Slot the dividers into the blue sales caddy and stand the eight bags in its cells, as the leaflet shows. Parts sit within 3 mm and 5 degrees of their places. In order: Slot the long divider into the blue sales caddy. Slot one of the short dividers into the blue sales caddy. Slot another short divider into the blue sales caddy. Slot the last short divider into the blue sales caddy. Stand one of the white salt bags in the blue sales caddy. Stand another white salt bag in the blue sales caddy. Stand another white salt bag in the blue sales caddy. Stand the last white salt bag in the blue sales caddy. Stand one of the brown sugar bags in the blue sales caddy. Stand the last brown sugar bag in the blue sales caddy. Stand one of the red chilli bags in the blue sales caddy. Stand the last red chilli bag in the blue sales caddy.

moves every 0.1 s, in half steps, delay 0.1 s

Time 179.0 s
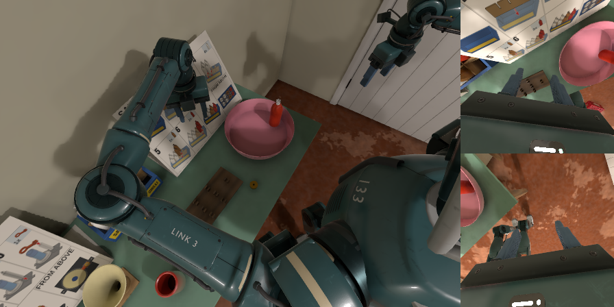C563 R602636377500600500588500548070e672590350 L470637349500600500598500521055e452583277

L605500545e545492564
L606500543e549492562
L605500545e557492564
L605502545e563496565
L605504545e568500562
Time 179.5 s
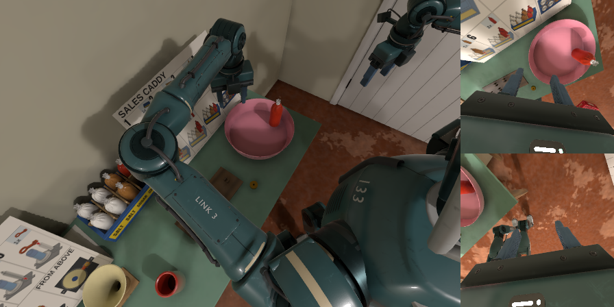C563 R602636377500600500588500548070e672590350 L498637361500600500598500521055e466581294

L604510542e570506558
L600526542e573514555
L594546540e574524551
L585562537
L574570530
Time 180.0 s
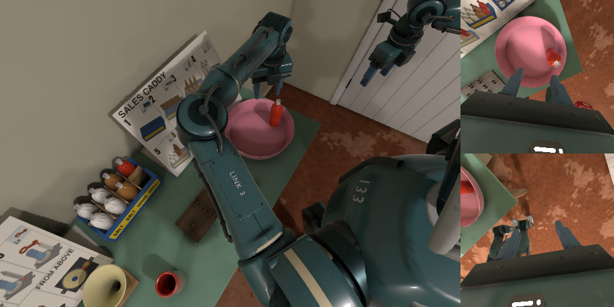C563 R603636377500600500588500548070e672590350 L524646372500600500598500521055e486586308

L553558522
L534540515
L517518509
hold
hold
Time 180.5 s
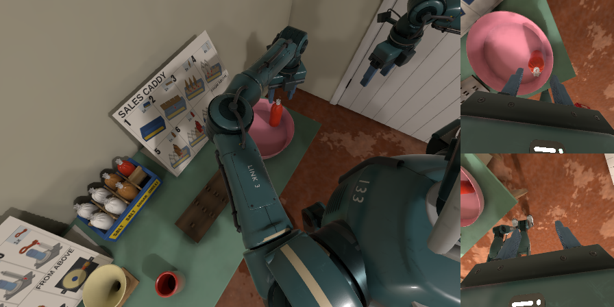C563 R602636377500600500588500548070e672590350 L533655376500600500598500521055e494592313

hold
L500500500
L500504500
L498520502
L494540501
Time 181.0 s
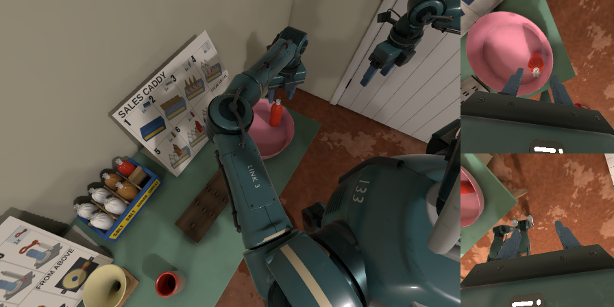C563 R602636377500600500588500548070e672590350 L532658376500600500598500521055e494593313

L496558501
L498568502500498500495e504534503
L500556502e507524503
L500536500500500500500
L500518500
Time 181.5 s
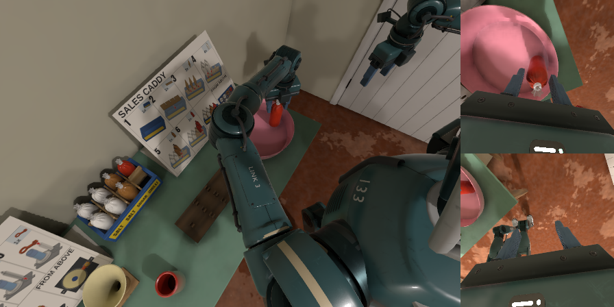C563 R602636377500600500588500548070e672590350 L532670376500600500598500522050e495600313

hold
hold
L500500500500500500482
hold
hold
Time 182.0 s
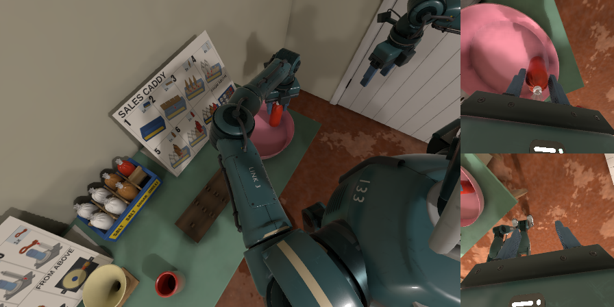C563 R602636377500600500588500548070e672590350 L532671376500600500598500521042e495600313

hold
hold
hold
hold
L498478498
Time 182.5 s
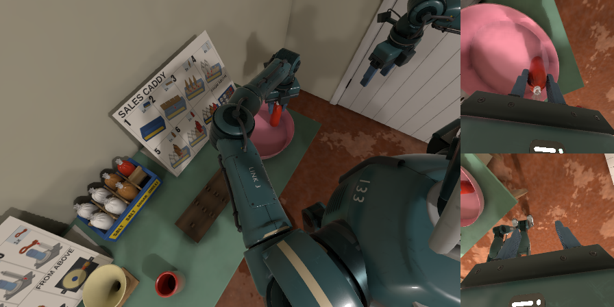C563 R602636377500600500588500548070e672590350 L532671376500600500598500521035e495600313

L494452497500500500496
L480424490
L465410481e459442480
L446408471
L436416463
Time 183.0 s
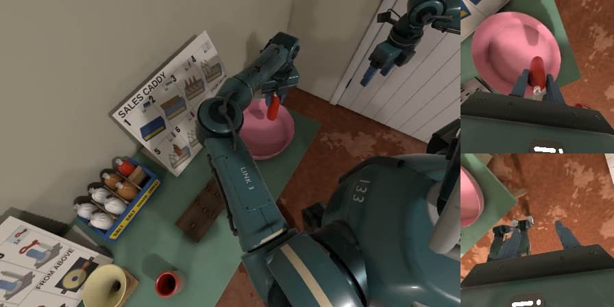C563 R603636377500600500588500548070e672590350 L525652373500600501598500522034e486589309

L424430459
L415446455
L407468452e426480441
L404484449e429486437
L400496446e431496434
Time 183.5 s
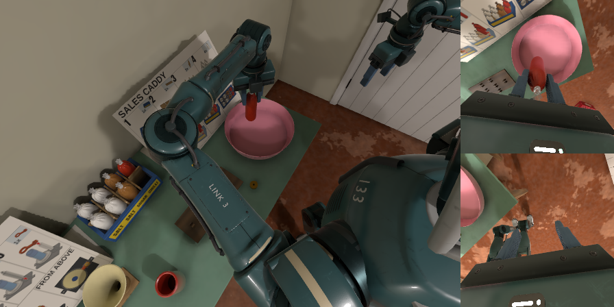C563 R602636377499600500588500548070e672590350 L502640360500600501598500522034e466582294

L400500446e436502431
L402500449e442504430
L402498449e448504429
L402500449e455504428
L400500448
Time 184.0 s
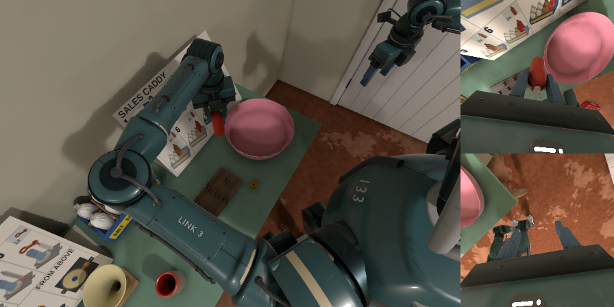C563 R602636377499600500588500548070e672590350 L476640346500600500598500522034e451583275

L402498449
L402498449
L402500447
L402500449e480506433
L400500448e485504440
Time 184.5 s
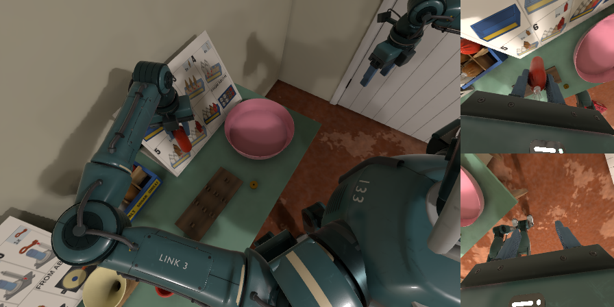C563 R602636377500600500588500548070e672590350 L450640332500600500598500522034e444586257

L400498448e488508445
L402500447500500500500e491508453
L404502449
L411518454
L422534461
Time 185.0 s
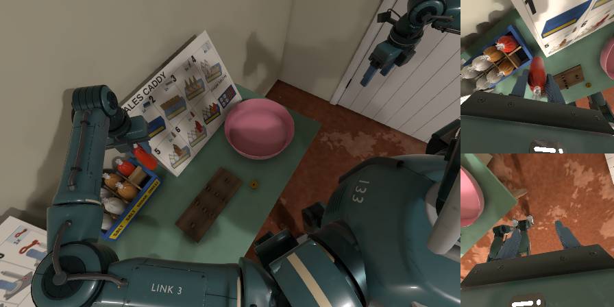C563 R602636377499600500588500548070e672590350 L425642318501600500598499522034e441589245

L443538471
L465530483
L483518493
hold
hold
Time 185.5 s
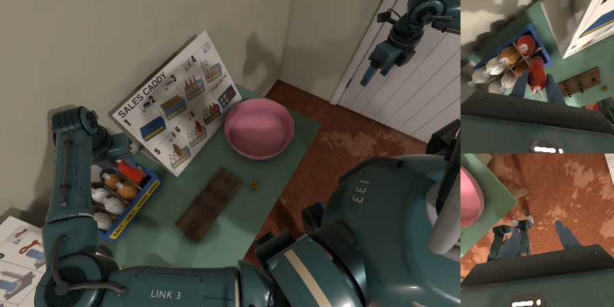C563 R602636377500600500588500548070e672590350 L416648313500600500598500522034e441592243

hold
hold
L502510500
L504526503
L502552502
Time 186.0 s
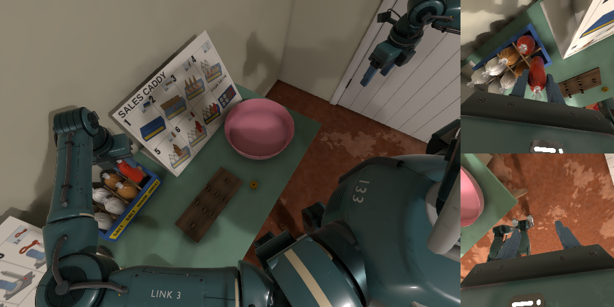C563 R602636377500600500588500548070e672590350 L416651313500600500598500522034e441593243

L502570502
L500576500e499518504
L500568500e499516506
L500548500502498500500e499514506
L500528498e500506498
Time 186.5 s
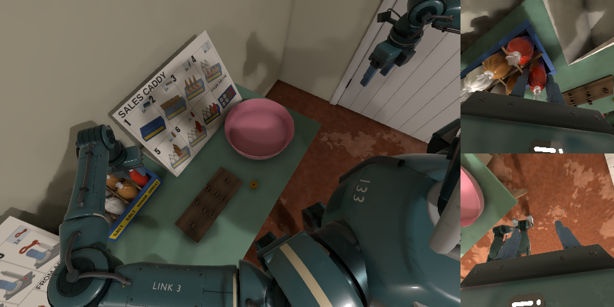C563 R602636377500600500588500548070e672590350 L416668313500600500598500522034e441597244

L500510500e500500500
hold
L500500500
hold
hold
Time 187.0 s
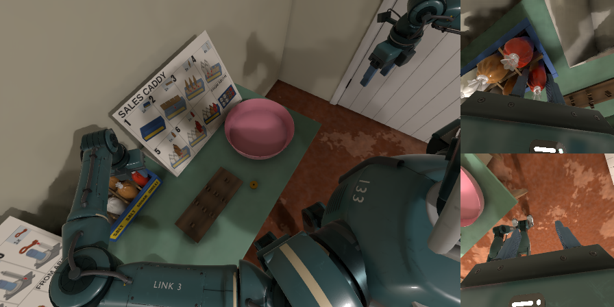C563 R602636377500600500588500548070e672590350 L416669313500600500598500522034e441597244

L500502500
hold
hold
L500504500500500500513
hold
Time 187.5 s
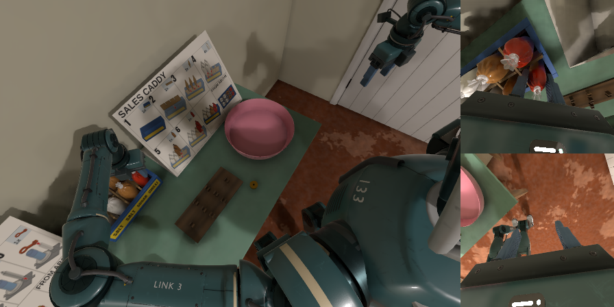C563 R603636377500600500588500548070e672590350 L416670313500600500598500522040e441597244

hold
hold
hold
hold
L500480500
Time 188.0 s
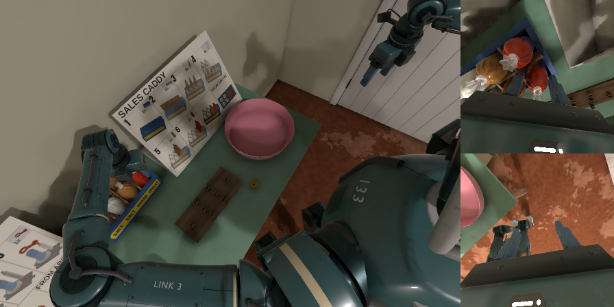C563 R602636377500600500588500548070e672590350 L416670313500600500598500522047e441598245

L500456498
L503426494
L506408489500500500523
L513402476
L520410459
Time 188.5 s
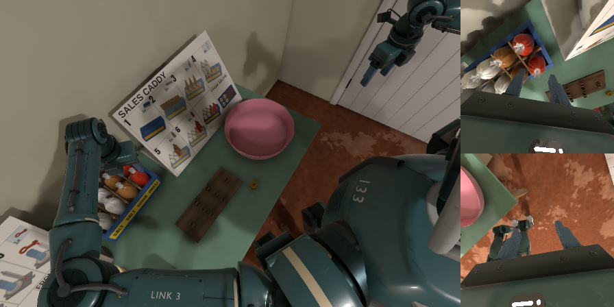C563 R602636377500600500588500548070e672590350 L418651311500600501597500522056e441593239

L529428444498502500500
L532446439
L526470450
L518488469
L509500485
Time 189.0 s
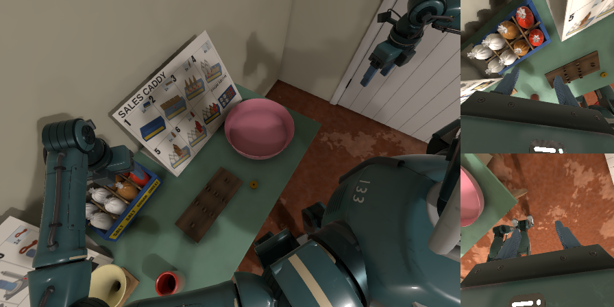C563 R603636377500600500588500548070e672590350 L424638298500600500598500522070e442592226

hold
hold
hold
hold
hold
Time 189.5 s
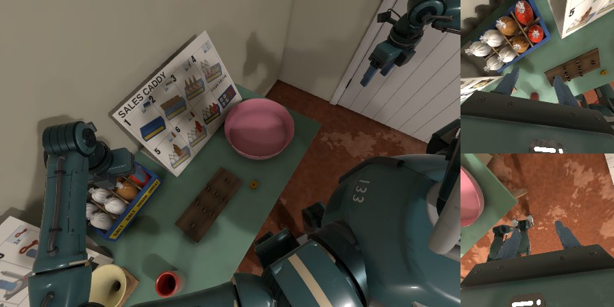C563 R602636377500600500588500548070e672590350 L425638298500600500598500522070e442592226

hold
hold
hold
hold
hold
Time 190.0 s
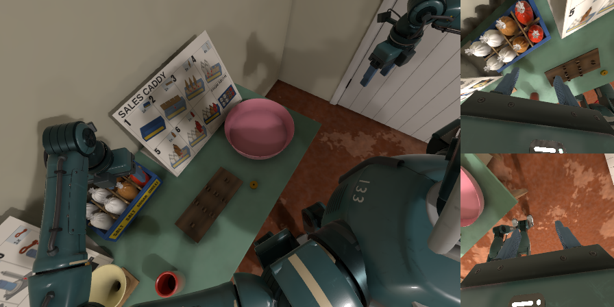C563 R602636377500600500588500548070e672590350 L425638298500600500598500522070e442592226

hold
hold
hold
hold
hold
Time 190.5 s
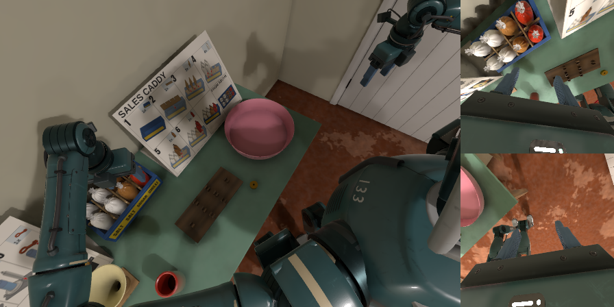C563 R602636377500600500588500548070e672590350 L425638298500600500598500522070e442592226

done
